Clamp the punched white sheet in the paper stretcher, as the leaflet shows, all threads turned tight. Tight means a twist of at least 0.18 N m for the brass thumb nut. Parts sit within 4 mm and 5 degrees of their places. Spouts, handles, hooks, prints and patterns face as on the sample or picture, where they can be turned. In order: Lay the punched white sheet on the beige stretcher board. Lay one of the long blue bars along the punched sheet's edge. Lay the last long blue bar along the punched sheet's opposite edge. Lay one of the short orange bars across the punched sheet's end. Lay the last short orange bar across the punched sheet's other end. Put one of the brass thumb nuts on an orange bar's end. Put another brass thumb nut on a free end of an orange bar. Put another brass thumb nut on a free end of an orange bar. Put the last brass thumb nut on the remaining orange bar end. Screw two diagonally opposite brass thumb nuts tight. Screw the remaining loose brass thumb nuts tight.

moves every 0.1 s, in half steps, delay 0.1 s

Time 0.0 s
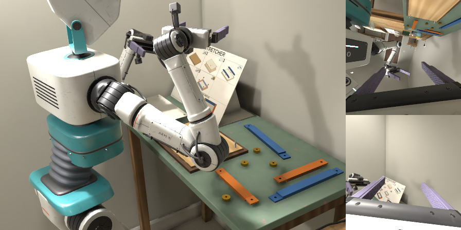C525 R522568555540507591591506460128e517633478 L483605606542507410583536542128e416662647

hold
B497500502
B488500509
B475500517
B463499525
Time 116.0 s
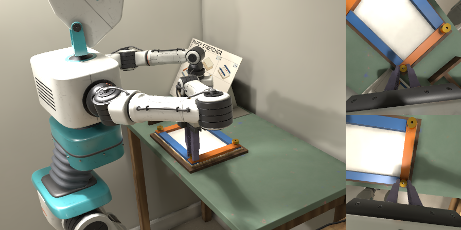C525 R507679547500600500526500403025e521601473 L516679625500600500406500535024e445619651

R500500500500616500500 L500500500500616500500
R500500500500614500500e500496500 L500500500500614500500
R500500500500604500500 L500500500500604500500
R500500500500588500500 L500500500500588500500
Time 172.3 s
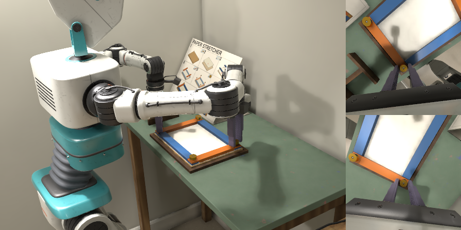C525 R546679568500600500549500587034e528604495 L476679604500600500521500402033e433619665

R500500500500384500500 L500500500500384500500
R498500501500384500500 L500500500500384500500
R500502500500386500500 L499502498500386500500
R500500500500386500500 L500500500500388500500
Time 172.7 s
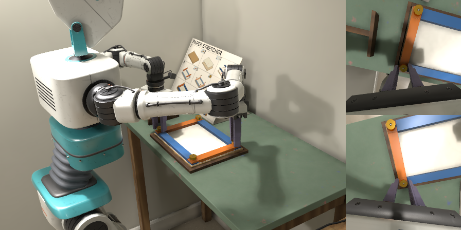C525 R546679568500600500464500593034e528604495 L476679604500600500589500454033e433621664

R500500500500396500500 L500500500500396500500
R500500500500412500484e501496502 L500500500500410500484e498506501
R502500499500448500500 L500500500500446500500
R500498500500482500500 L500500500
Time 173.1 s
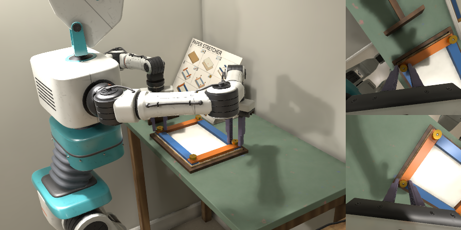C525 R546679568500600500416500554034e528604495 L476679604500600500599500516024e433622664

R500500500
hold
hold
R502500499500506500500 L500500500500506500500
R502500499500538500500 L500500500500538500500
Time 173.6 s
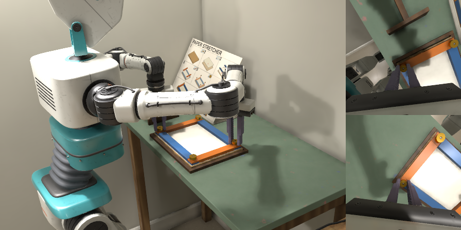C525 R546679568500600500416500555024e528604495 L476679604500600500599500515023e433622664

R502500499500574500500 L500500500500574500500
R502500499500598500500 L500500500500598500500
R502500499500612500500 L500500500500610500500
R502500499500616500500e499492503 L500500500500614500500e498484505
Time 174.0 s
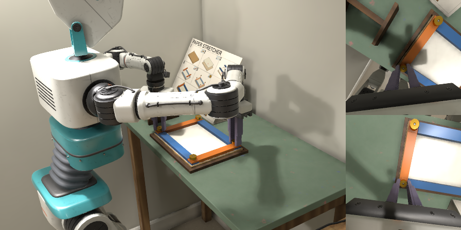C525 R546679568500600500469500595024e528605495 L476679604500600500586500449023e433621664

R502500499500616500500 L498500501500614500500
R502500499500618500500 L498500501500616500500
R501500497500618500500 L498500501500616500500
R501500497500616500500 L498500501500614500500
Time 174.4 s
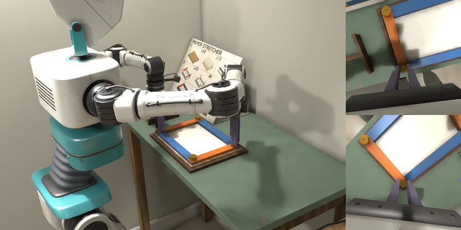C525 R546679568500600500554500584024e528604495 L476679604500600500515500401023e433619665

R501500497500616500500e500496500 L498500501500614500500
R501500497500618500500 L498500501500616500500
R501500497500618500500 L498500501500616500500
R501500497500618500500e499496498 L498500501500614500500
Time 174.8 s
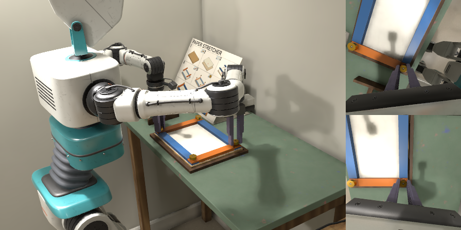C525 R546679568500600500599500513024e528603496 L476679604500600500434500425023e433617665

R501500497500618500500 L499500503500614500500e499490503
R501500497500616500500 L499500503500616500500
R501500497498616501500 L499500503502616499500
R501500497498618501500e500492504 L499500503502614499500
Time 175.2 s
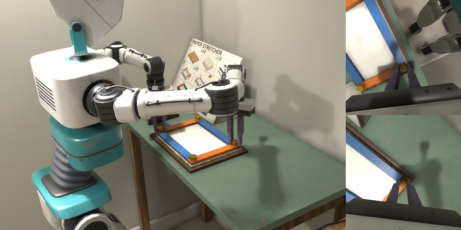C525 R546679568500600500573500432024e528603496 L476680604500600500400500503023e433616665

R499500498500618500500 L499500503502614499500e499488503
R499500498500616500500 L499500503502616499500
R499500498500616500500 L501500502500616500500
R499500498500616500500 L501500502500614500500
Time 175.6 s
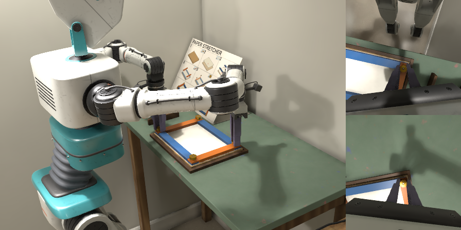C525 R547679568500600500493500400024e528601496 L476680604500600500439500579023e433614665

R499500498500616500500 L501500502502614499500
R499500498500616500500 L501500502502616499500
R500500500500614500500e499492503 L501500502500614500500e498490501
R500500500500604500500 L501500502500604500500
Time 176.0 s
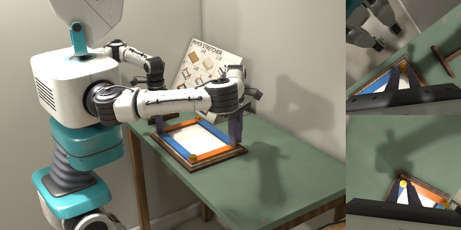C525 R546679568500600500419500441024e528601496 L476680604500600500521500598023e433613665

R500500500500588500500 L500500500500588500500
R500500500500552500500 L500500500500552500500
R500500500500518500500 L500500500500518500500
hold
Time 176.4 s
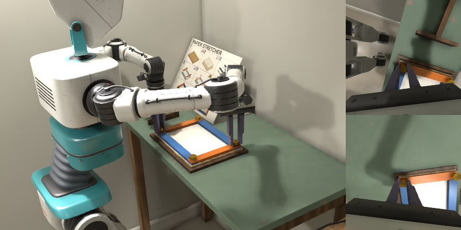C525 R546679568500600500402500480024e528600496 L476680604500600500559500580023e433612665

hold
R500500500500500500510 L500500500500500500510
hold
hold
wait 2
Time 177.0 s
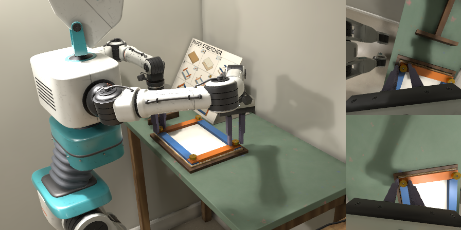C525 R546679568500600500402500480034e528600496 L476680604500600500559500580033e433612665

hold
R500500500500494500500 L500500500500494500500
R500500500500462500500 L500500500500462500500
R500500500500426500500 L500500500500426500500
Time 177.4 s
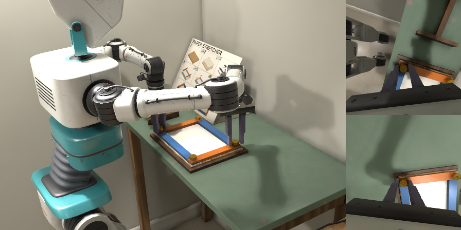C525 R546679568500600500405500468034e528601496 L476680604500600500549500587033e433613665

R500500500500402500500 L500500500500402500500
R500500500500390500500e500498500 L500500500500392500500e502496499
R500500500500386500500 L500500500500386500500
R500500500500386500500 L500500500500384500500
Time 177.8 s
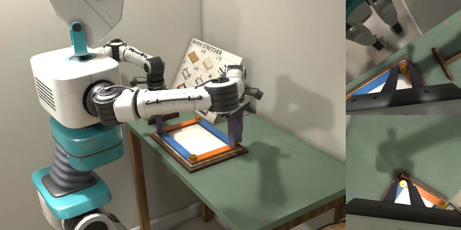C525 R546679568500600500457500410034e528601496 L476680604500600500472500596033e433613665

R500500500500386500500 L500500500500386500500
R500500500500384500500 L500500500500386500500
R500500500500384500500 L500500500500384500500
R500500500500384500500e500500500 L500500500500384500500
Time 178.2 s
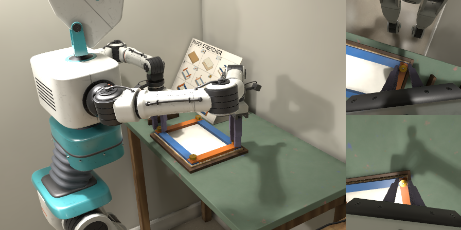C525 R546679568500600500542500409034e528603496 L476680604500600500408500539033e433615666

R500500500500386500500 L500500500500386500500
R500500500500386500500 L500500500500386500500e500500500
R500500500500384500500 L500500500501384502500
R500500500500384500500 L500500500501384502500
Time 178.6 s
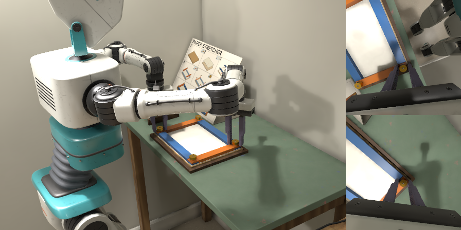C525 R546679568500600500597500475034e528603495 L476680604500600500411500455033e433616665

R500500500500386500500 L500500500500386500500
R500500500500386500500e500498500 L500500500500386500500
R500500500500384500500 L500500500500386500500
R500500500498384501500 L500500500500386500500
